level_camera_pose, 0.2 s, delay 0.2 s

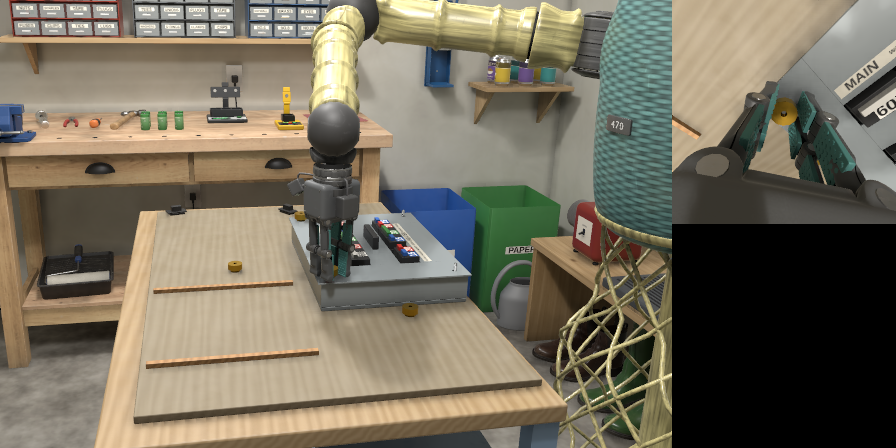R -2 439 1135, -1 100 -1, 77 1 63, 24. Base. Camera 528, 1 31 95, 100 -2 0
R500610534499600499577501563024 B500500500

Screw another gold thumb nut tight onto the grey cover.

R500610534499600500591501540021
